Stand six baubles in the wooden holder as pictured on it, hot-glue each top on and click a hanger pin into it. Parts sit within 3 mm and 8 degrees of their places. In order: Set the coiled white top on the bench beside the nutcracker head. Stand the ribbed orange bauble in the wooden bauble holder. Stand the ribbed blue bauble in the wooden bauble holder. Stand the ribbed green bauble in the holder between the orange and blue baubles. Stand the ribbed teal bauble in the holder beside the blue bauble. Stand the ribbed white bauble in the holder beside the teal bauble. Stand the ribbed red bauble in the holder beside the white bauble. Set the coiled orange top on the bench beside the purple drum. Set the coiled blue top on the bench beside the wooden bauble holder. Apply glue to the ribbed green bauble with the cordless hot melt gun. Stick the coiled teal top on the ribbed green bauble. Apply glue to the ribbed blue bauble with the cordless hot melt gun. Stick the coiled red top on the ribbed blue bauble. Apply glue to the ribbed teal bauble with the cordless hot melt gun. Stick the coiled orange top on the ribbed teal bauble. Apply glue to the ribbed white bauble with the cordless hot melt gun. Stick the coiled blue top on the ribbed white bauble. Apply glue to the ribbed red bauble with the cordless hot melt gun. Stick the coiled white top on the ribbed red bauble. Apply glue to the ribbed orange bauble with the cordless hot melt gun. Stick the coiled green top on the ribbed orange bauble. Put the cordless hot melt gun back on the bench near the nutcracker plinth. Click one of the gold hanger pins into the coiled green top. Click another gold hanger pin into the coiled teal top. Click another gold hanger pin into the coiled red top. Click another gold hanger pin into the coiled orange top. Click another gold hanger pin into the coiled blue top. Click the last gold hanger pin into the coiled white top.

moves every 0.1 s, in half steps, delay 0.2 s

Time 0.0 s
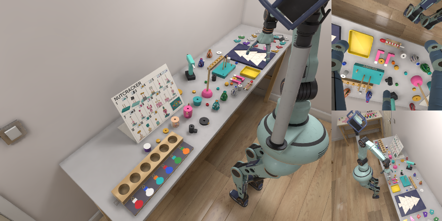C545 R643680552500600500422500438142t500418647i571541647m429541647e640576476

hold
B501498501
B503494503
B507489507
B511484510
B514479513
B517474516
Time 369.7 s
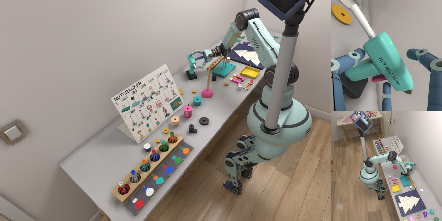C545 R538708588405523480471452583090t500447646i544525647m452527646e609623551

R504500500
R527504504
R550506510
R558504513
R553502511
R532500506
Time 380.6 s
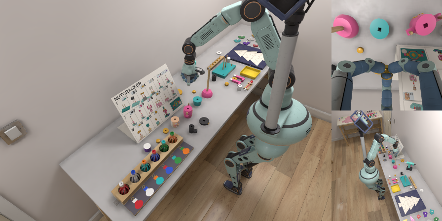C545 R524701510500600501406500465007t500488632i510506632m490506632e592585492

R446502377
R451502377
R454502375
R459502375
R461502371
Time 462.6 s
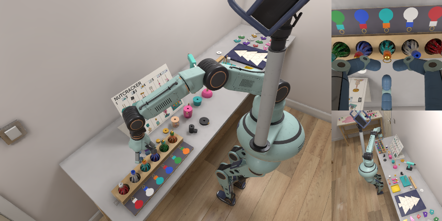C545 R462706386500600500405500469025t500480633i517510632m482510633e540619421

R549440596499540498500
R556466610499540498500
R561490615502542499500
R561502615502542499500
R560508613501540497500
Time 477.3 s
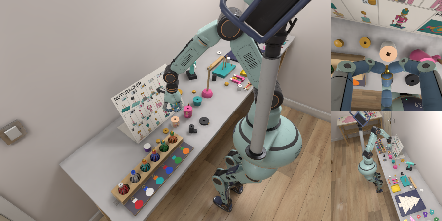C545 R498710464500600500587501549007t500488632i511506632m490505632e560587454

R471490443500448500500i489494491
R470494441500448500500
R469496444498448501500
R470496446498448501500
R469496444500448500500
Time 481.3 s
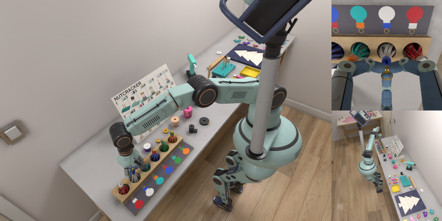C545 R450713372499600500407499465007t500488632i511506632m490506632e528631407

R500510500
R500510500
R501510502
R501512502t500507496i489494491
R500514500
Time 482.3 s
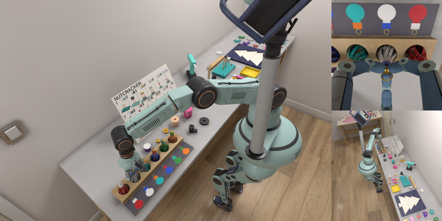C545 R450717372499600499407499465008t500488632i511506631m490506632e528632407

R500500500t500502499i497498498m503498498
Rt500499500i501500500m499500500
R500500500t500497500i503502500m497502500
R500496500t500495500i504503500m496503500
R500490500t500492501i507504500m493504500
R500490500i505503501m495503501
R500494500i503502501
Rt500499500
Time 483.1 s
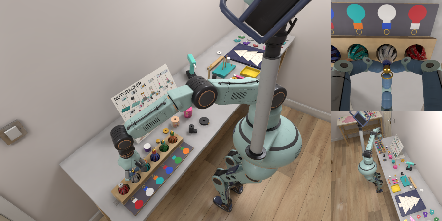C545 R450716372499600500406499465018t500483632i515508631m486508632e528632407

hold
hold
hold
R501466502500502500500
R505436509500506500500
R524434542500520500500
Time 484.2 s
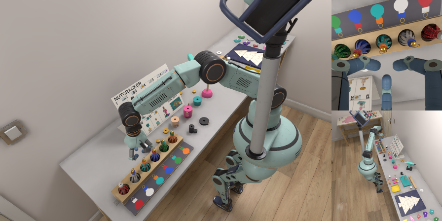C545 R460702391499600499401499489025t500479633i518510632m483510633e536611418

R563496614499540498500
R563496618501542497500
R562496617501542497500
R561496615502540499500
R562496617502540499500
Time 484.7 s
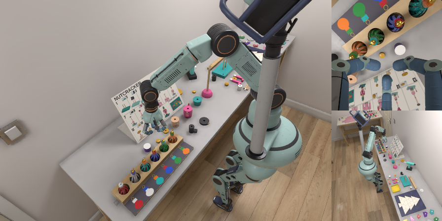C545 R476700422499600499404499528025t500479633i518510632m483510633e549593435

R564496616502540499500
R563496614501540497500
R560496613501540497500
R562496617502542499500
R562496617502540499500
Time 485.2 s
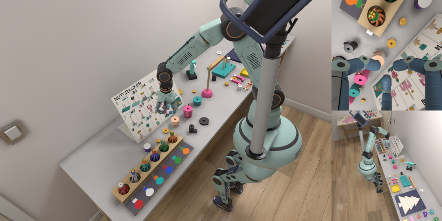C545 R493699454499600499421500561025t500479633i518510632m483510633e562584448

R562496617502540499500
R561496615501540497500
R561496615501542497500
R561496615502542499500
R561496615502540499500
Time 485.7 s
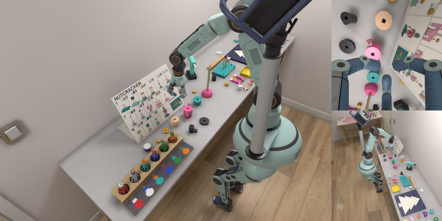C545 R508698483499600499447500585025t500479633i518510632m483510633e572581458

R559496616502538499500
R559496616502540499500
R559496616501540497500
R560496618501540497500
R560496618502540499500
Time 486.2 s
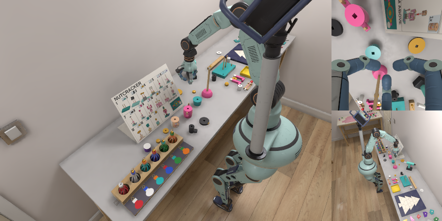C545 R526697517499600499487501599025t500479633i518510632m483510633e577582468

R562496617502540499500
R562496617502542499500
R560498618502542499500
R559498616502540499500
R562496617502540499500
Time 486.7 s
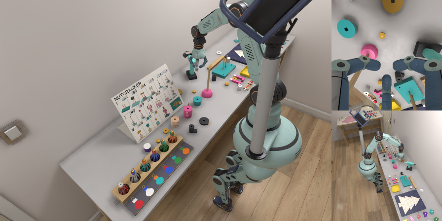C545 R542696546499600499521501598025t500479633i518510632m483510633e579587482

R561496615502540499500
R562500617501540497500
R562504617501540497500
R562512617502540499500
R560524613503542501500
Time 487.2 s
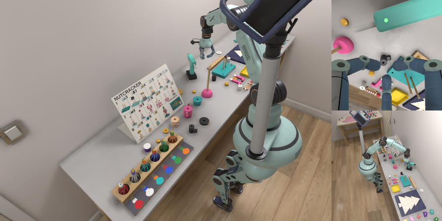C545 R558695577499600499556501583025t500479633i518510632m483510633e583600501

R555550604502542499500
R545574589502540499500
R530594559502536499500
R515598530502534499500
R504584512502526499500
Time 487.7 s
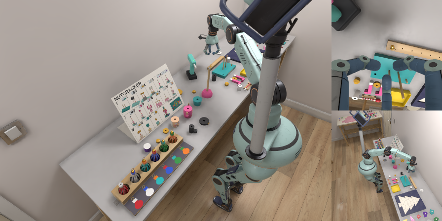C545 R574708608500600499585501552025t500479633i518510632m483510633e590628522

R497560504503518501500
R497530499
R499510498502502499500
hold
R498500501500500500500
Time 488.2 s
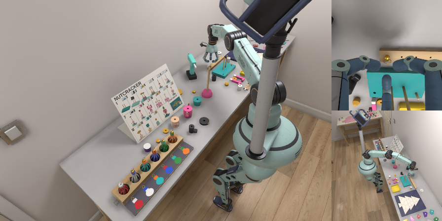C545 R575724610500600500593500537025t500479633i518510632m483510633e591641527

hold
R500500500
R502502499
R504520498
R505538497
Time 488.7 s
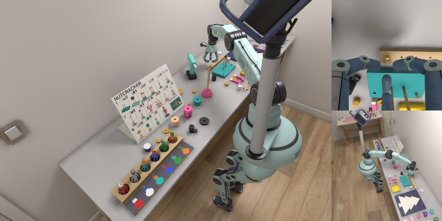C545 R575724610500600500593500536025t500479633i518510632m483510633e590641527

R505546497
R502542499
R500536500
R498524501
R500512500
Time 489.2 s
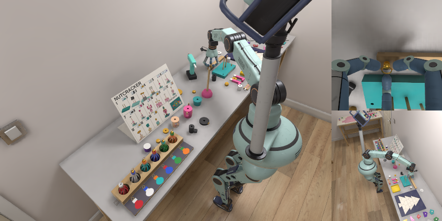C545 R576734610500600500593500536025t500479633i518510632m483510633e591645528

hold
hold
hold
Rt500506500i496498500m504498500
hold
Ri496498500m504498500
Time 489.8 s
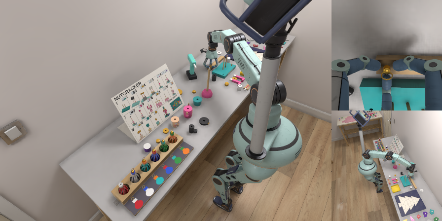C545 R576736610500600500593500536025t500479633i518510632m483510633e590647528

Rt500504500i496498500m504497500
Rt500504500i496498500m504497500
Rt500504500i496498500m504497500
Rt500504500i496497500m505498500
Rt500501498i498498498m503499497
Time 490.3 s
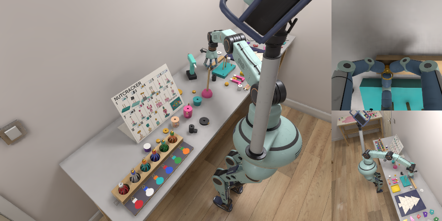C545 R576736610500600500593500536010t500488633i512507633m488506633e590646528

Rt500504496i493496494m507496494
Rt500507493i489494490m511494490
Ri489494492
Rt500507495m510494492
hold
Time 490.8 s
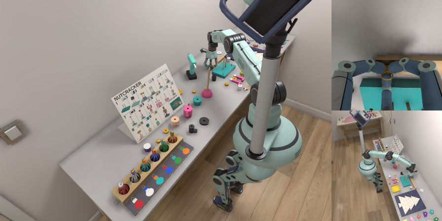C545 R576736610500600500593500536008t500489632i511506632m490506632e590646528

hold
R500466500
R500430500
R500398500
R499382498
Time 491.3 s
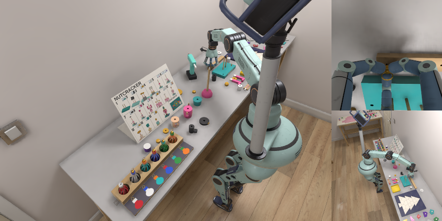C545 R576734610500600500593500536008t500489632i511506632m490505632e591645528

R494372488
R484380468
R466398439
R453424412
R446452395
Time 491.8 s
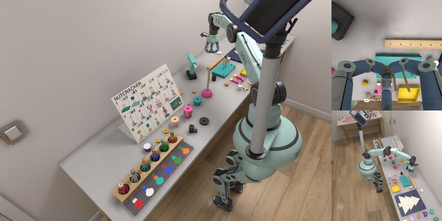C545 R574700605500600501593500536008t500489632i511506632m490505632e590627522

R441472389
R439488385
R438498383
R439502381
R437504382
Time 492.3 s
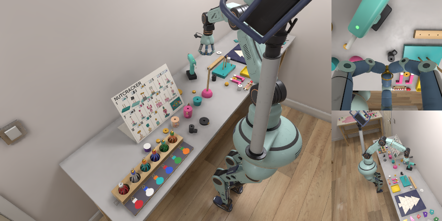C545 R559691576500600501593500536008t500489632i511506632m490505632e585599500

R438504383
R438504383
R437502382
R438502383
R439504385
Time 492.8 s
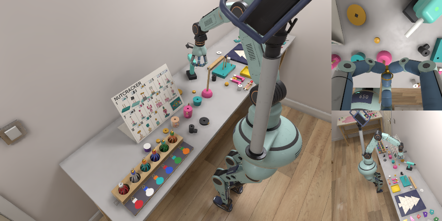C545 R542691544500600501593500536008t500489632i511506632m490505632e581586480

R439504385
R438502383
R438502383
R439506385
R438508383
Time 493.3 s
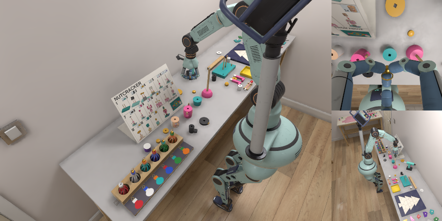C545 R527692515500600501593500536008t500489632i511506632m490505632e580580465

R437518386
R438530388
R444552398
R452570415
R468578442
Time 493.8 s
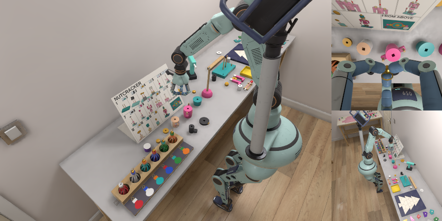C545 R510697480500600501593500536008t500489632i511506632m490505632e574579457

R483574471
R493546490
hold
hold
hold
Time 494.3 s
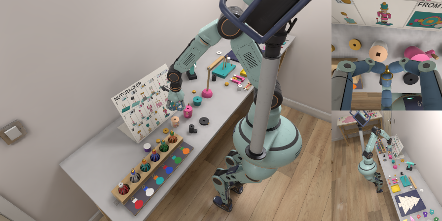C545 R504714469500600500593500536008t500489632i511506632m490505632e561586456

hold
B500504500
B500511500
B501520500
B501526499
B501530499
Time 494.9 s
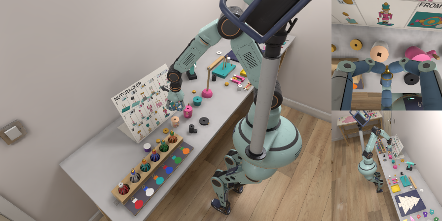C545 R503713469499600500593501536008t500489632i511506632m490505632e560586455

Rt500507496i489495491 B501531500
B502530500
B501526499
B501520499
R504500503 B501513500
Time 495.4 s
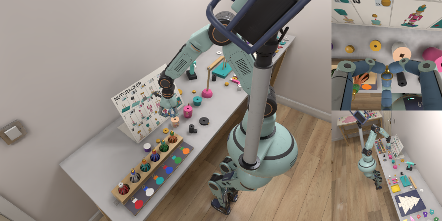C545 R492713456499600500593501536008t500489632i511506632m490505632e550586443

hold
hold
hold
hold
hold
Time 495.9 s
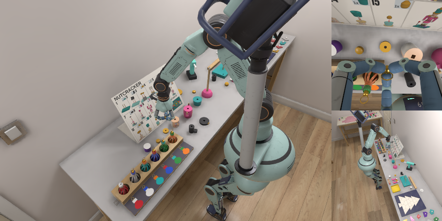C545 R488714452500600500593500536008t500489632i511506632m490505632e545586439

hold
hold
R496486493500486500500
R491474482500472500500
R484472468500460500500
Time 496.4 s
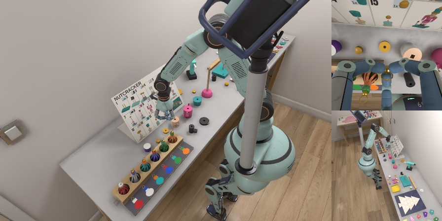C545 R488713452499600500593501536008t500489632i511506632m490505632e546586439

R477478455500454500500
R471482447500450500500
R469488444500448500500
R471494443498448501500
R471496443498448501500
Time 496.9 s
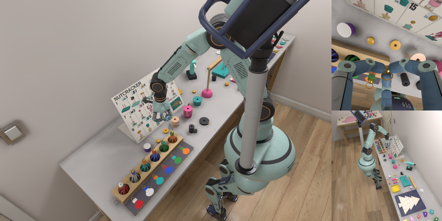C545 R483707443500600500574500568008t500489632i511506632m490505632e547585434

R470496441500448500500
R468496442500448500500
R469496444498448501500
R469496444498448501500
R469496444500448500500
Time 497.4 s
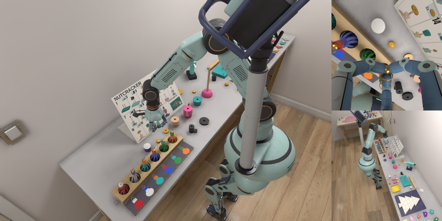C545 R475706427500600500533500594008t500489632i511506632m490505632e542587428

R471496443500448500500
R471496443498450501500
R471496443498448501500
R471496443500448500500
R469496444500448500500
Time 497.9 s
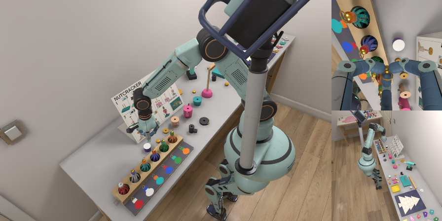C545 R467705411500600500484500599008t500489632i511506632m490505632e537590422

R468496442498448501500
R471496443498448501500
R471496443500448500500
R471498443500448500500
R468496442498448501500
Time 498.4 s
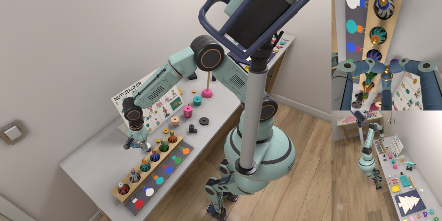C545 R459703395500600499439500579008t500489632i511506632m490505632e531595415

R469496444498448501500
R471496443500448500500
R471496443501448502500
R469496444499448503500
R468498442498448501500
